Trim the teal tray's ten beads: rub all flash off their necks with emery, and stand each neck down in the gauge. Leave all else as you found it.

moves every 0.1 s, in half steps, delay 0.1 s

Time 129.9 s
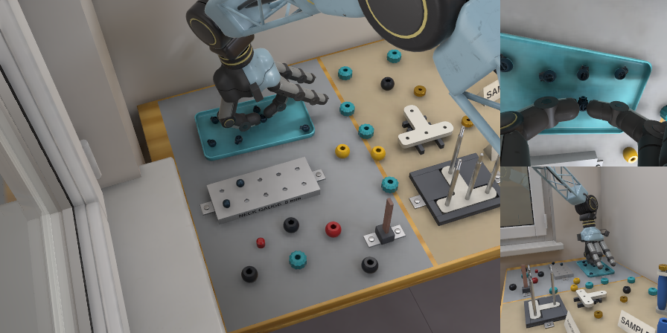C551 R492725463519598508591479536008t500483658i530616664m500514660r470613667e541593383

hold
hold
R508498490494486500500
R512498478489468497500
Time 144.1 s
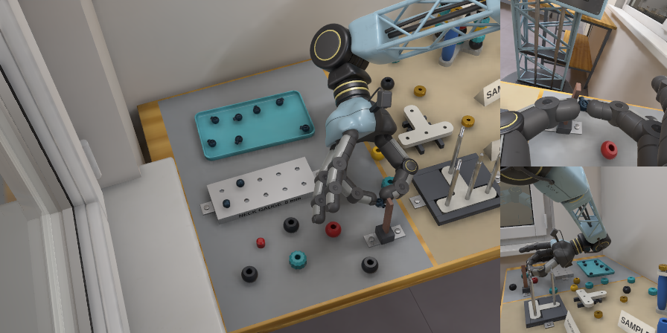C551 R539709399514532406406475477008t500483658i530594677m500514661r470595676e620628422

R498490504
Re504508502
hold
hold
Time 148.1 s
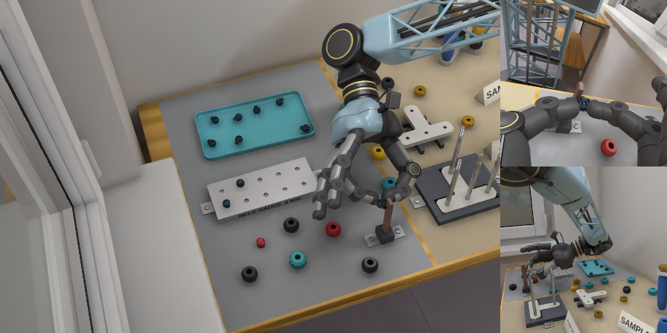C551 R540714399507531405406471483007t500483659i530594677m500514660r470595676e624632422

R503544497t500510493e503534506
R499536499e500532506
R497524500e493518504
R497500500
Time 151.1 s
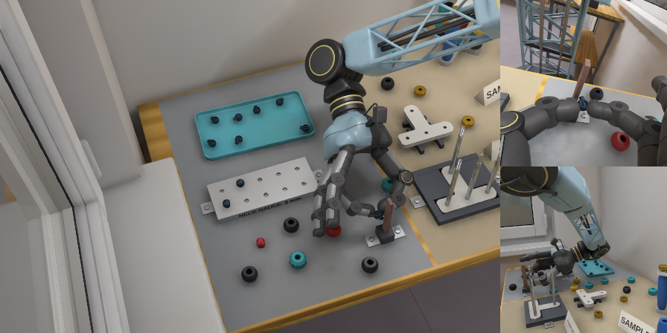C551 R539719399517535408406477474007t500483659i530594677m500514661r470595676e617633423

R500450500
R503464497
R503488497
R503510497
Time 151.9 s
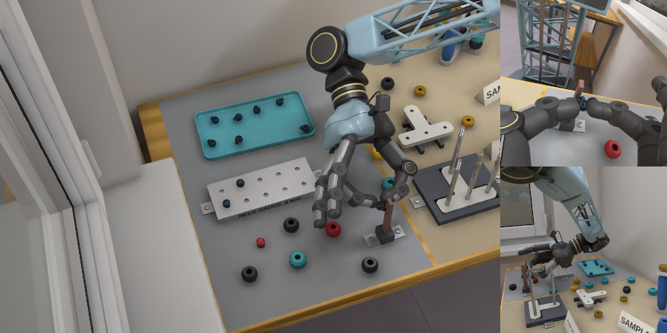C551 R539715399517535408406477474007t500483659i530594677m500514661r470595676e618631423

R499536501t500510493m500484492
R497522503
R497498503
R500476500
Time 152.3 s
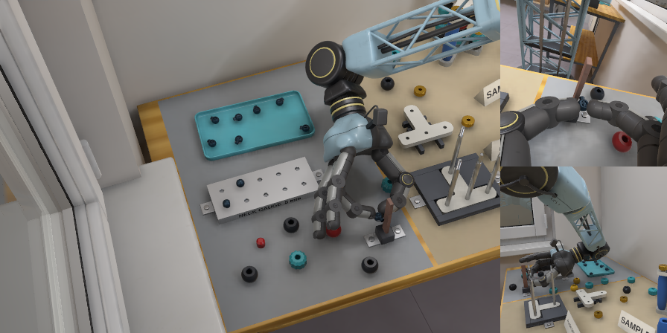C551 R539721399517535408406477474007t500483659i530594677m500514661r470595676e617635423

R500456500
R500446500
R501450499
R503466497
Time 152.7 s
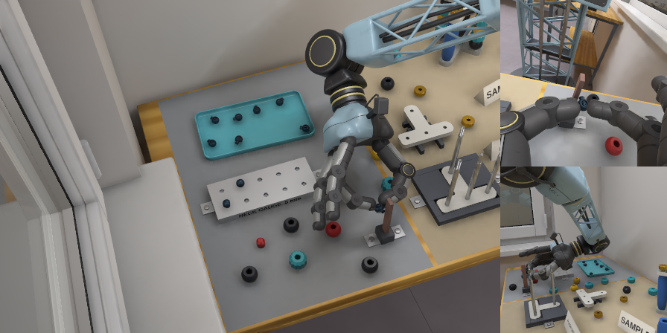C551 R539713399517535408406477474007t500484658i530594677m500514661r470595676e618629422

R503490497
R504510499
R503528500
R503540500
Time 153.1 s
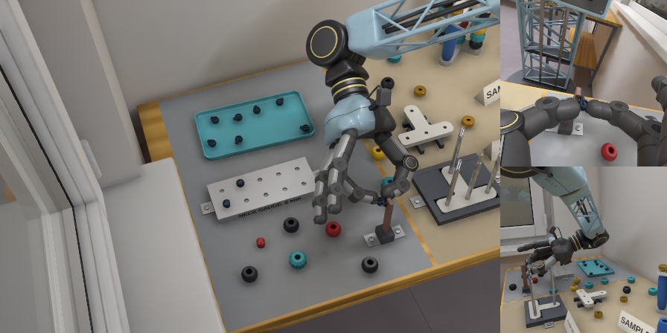C551 R539710398517535408406477474007t500484658i530594677m500514662r470595676e618628422

R503546500e497536508
R503544500e497536508
R499536501
R497522503
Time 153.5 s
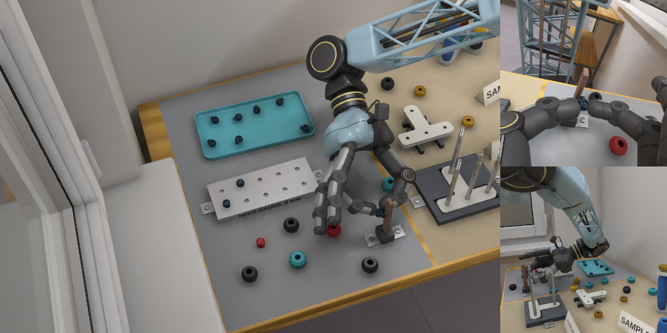C551 R539719399517535408406477474007t500484658i530594677m500514662r470595676e617634423

R497500503
R499476501t500509494m500483489
R500456500
R500446500
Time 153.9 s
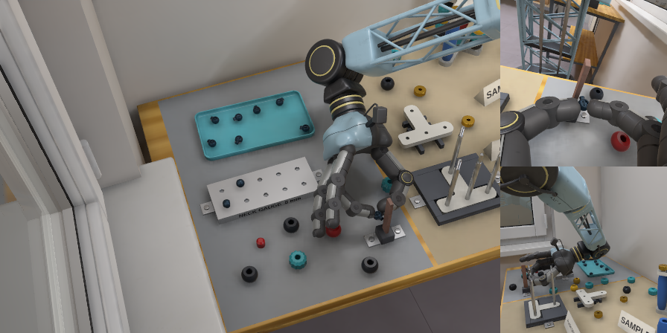C551 R539719399517535408406477474007t500484658i530594677m500514662r470595676e617633423

R500452500
R499466501
R497482503
R497492503
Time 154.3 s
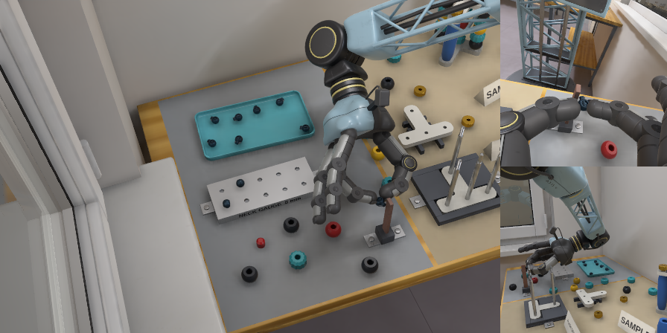C551 R539709399517536408406477473007t500484658i530594677m500514662r470595676e618626421

hold
hold
R500500500
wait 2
R498500507
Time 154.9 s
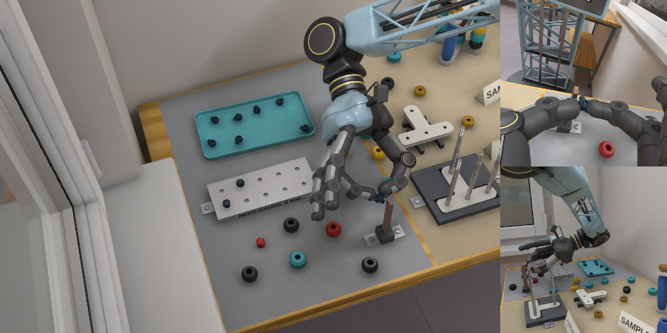C551 R538708399517535408406477474007t500484658i530594677m500514662r470595676e618626421

R496500514
R504500513509510495500
R512500508519520491500
R520496504525526486500
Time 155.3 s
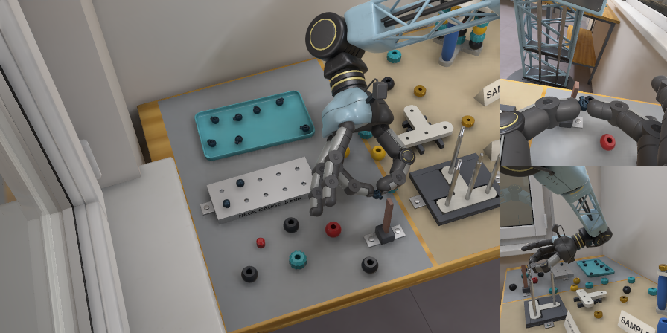C551 R539708402512540409404482479007t500484658i530594677m500514662r470595676e620622420

R520496504528530483500e547428471
R518496502526530482500
R518496502525526483500
R512498495516516488500
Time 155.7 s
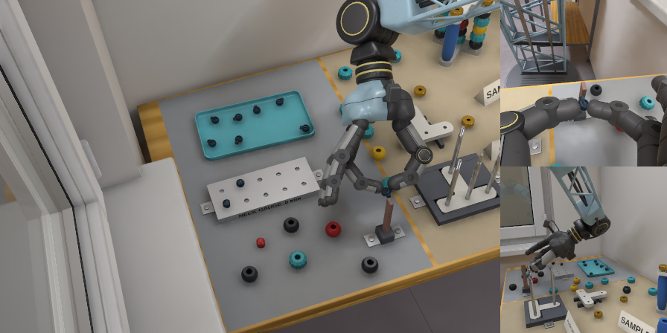C551 R542708402502554416400496495007t500484658i530594677m500514662r470595676e627611416

R506498489509508495500
R503498492
R502498496500500500500
hold
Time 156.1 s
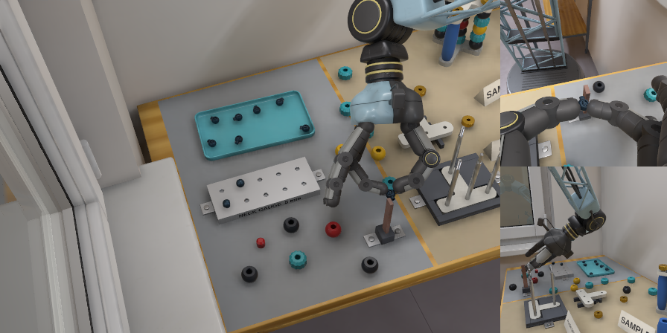C551 R544708401499559419400500501007t500484658i530594677m500514662r470595676e629603412

hold
R500500497
R499500493
R499504493
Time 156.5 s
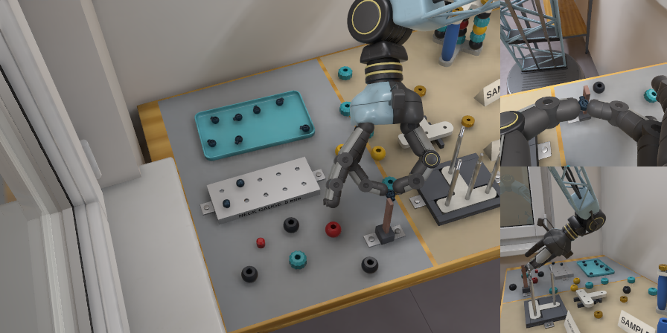C551 R543708401499559419400500501007t500484658i530594677m500514662r470595676e629603412

R497510494
R499520496
R500528497
R500530497
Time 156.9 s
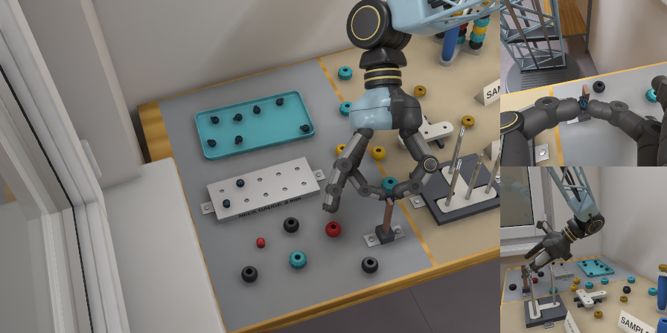C551 R543712400499559419400500501007t500483658i530594677m500514661r470595676e629605413

R499528499
R500522500
R501514504
R501500504
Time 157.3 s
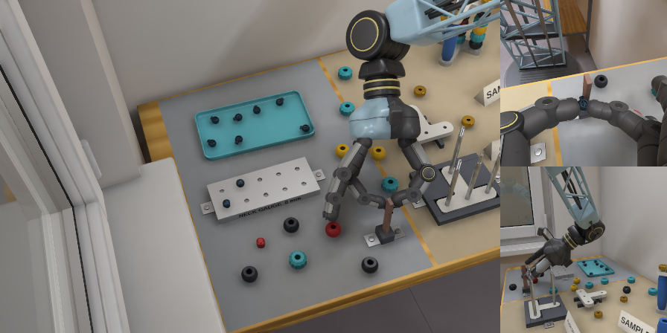C551 R543716400500559419400500501007t500483658i530594677m500514661r470595676e628608414

R501484501
R500470500
R500464500
R499466499
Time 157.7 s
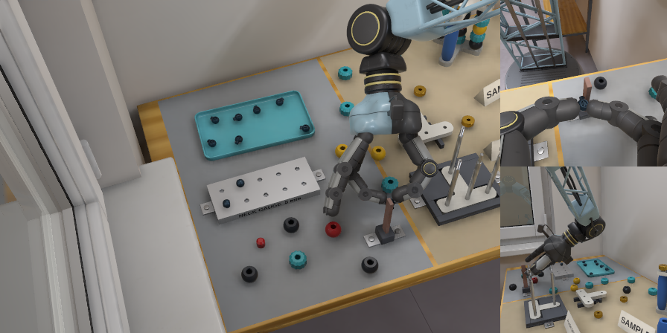C551 R543711400499559419400500501007t500483658i530594677m500514661r470595676e628604413

R500476497
R499492496
R499506496
R499518496
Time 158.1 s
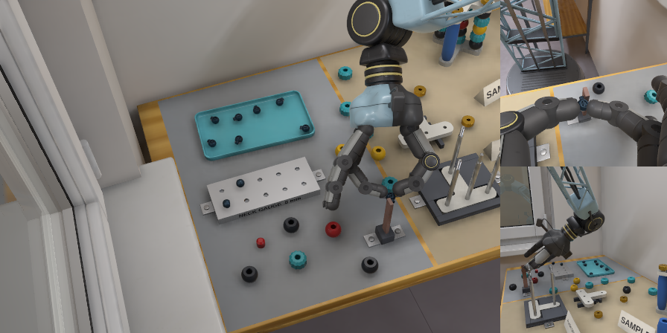C551 R543709400499559419400500501007t500483658i530594677m500514661r470595676e628603412

R500528497
R500532497e502526511
R499530499
R501522501
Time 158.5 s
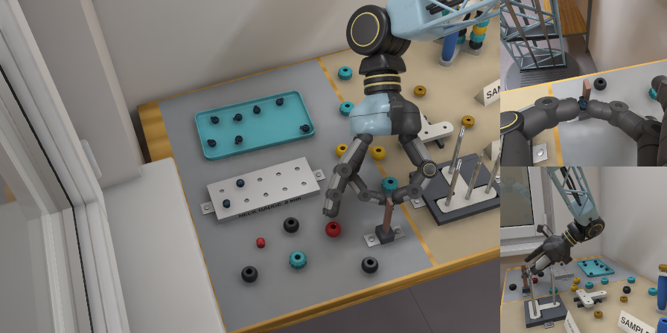C551 R543715400499559419400500501007t500483658i530594677m500514661r470595676e628607414

R501514504
R501500504
R501484501
R500470500
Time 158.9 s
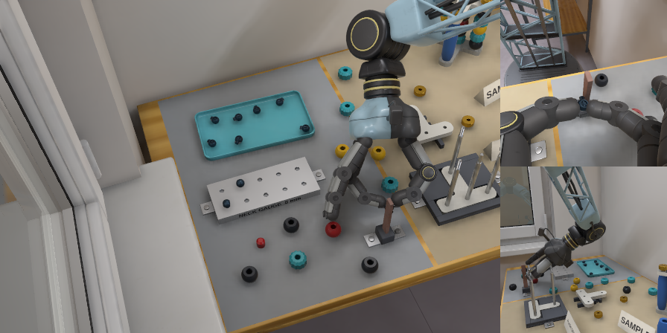C551 R543716400499559419400500501007t500483658i530594677m500514661r470595676e628608414

R500464500
R499468499
R500476497
R499492496
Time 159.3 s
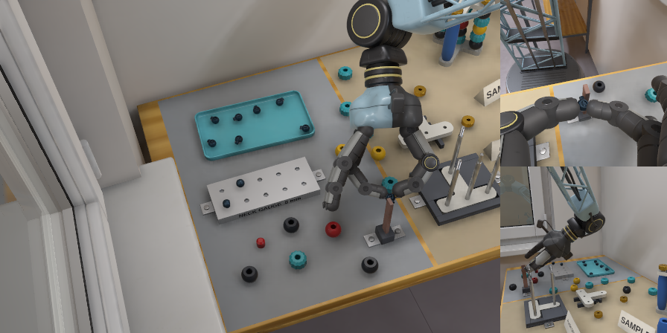C551 R543708400499559419400500501007t500483658i530594677m500514661r470595676e629603412

R499508496
R500520497t500509495m500483489
R500526497
R500530497
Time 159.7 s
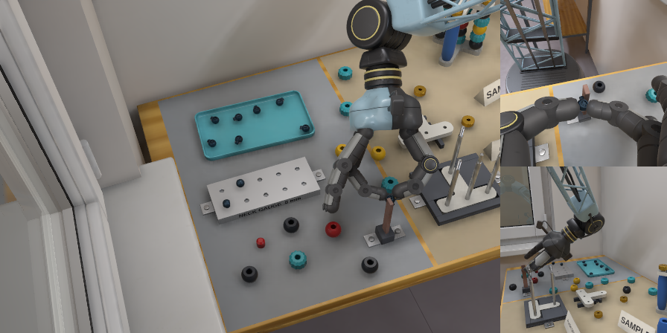C551 R543711400499559419400500501007t500483658i530594677m500513661r470595676e629604412

R499530499
R500522503
R501514504
R503498503
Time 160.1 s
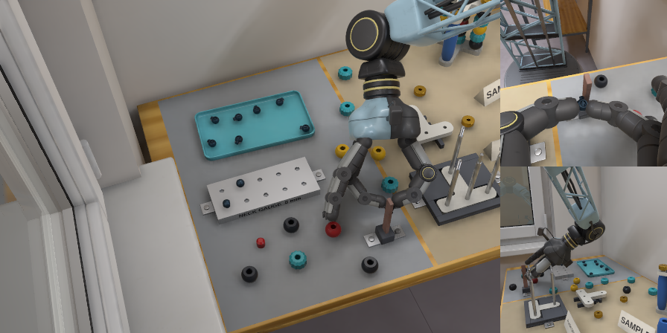C551 R543716400500559419400500501007t500482659i530594677m500513660r470595676e628607414

R501484501
R500470500
R500464500
R500468500t500510494m500485491
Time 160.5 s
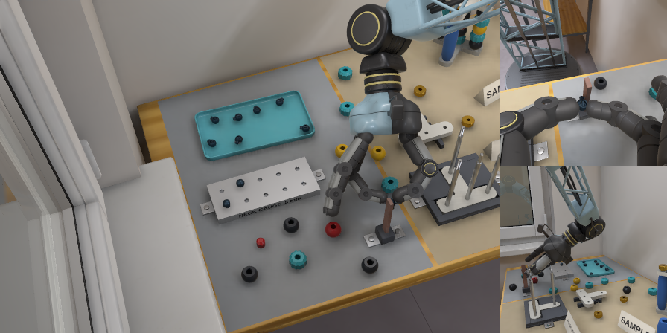C551 R543711400499559419400500501007t500482659i530594677m500513660r470595676e628604413

R501478501e507494496
R501488504
R500494506
hold
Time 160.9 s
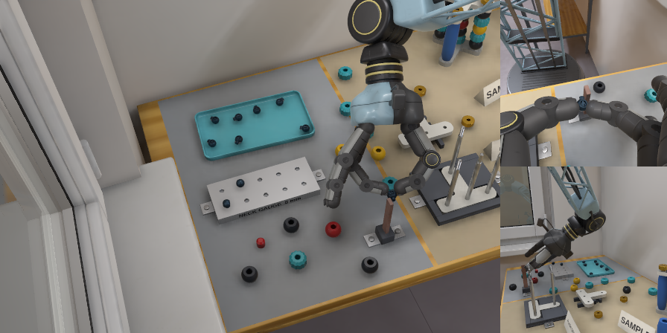C551 R544708401499559419400500501007t500482659i530594677m500513660r470595676e629603412

hold
hold
R502500496
R500502492
R498506491
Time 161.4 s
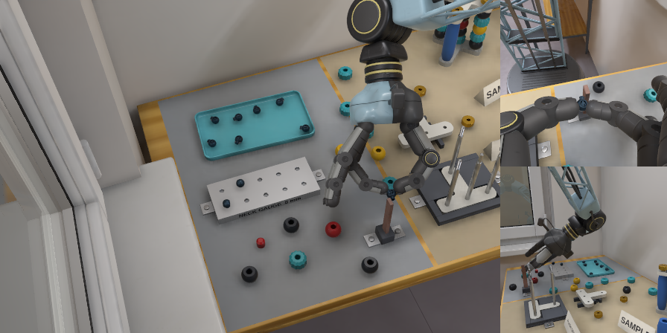C551 R544708400500559419400500501007t500482659i530594677m500513660r470595676e629603412

R497512494
R499520496
R500526497
R499530499
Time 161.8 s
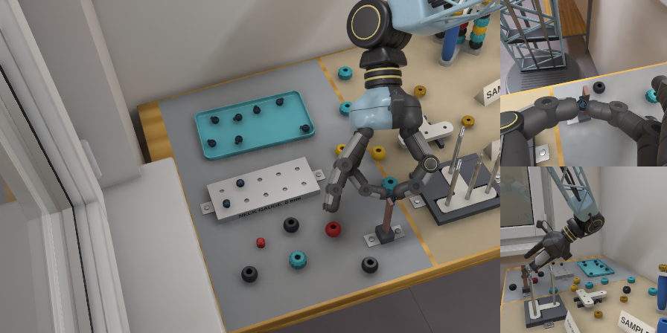C551 R543711400499559419400500501007t500482659i530594677m500513660r470595676e629605413

R499528499
R500522500
R501514504t500511493m500485492
R501498504
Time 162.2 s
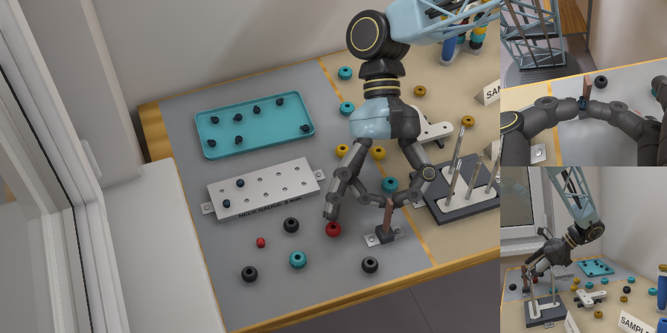C551 R543716400500559419400500501007t500482659i530594677m500513660r470595676e628608414

R501482501
R500470500
R500464500
R499468499
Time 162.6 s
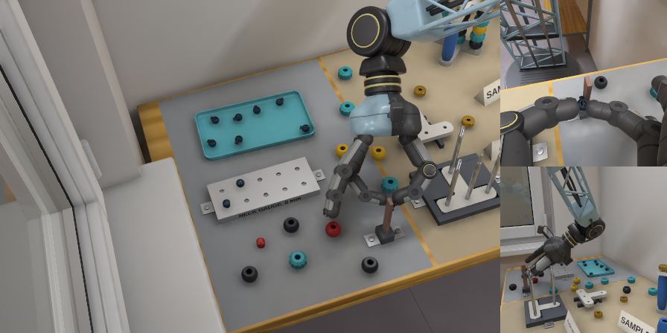C551 R543712400499559419400500501007t500483659i530594677m500513660r470595676e628604413

R500476497
R499492496
R497506497
R499520499
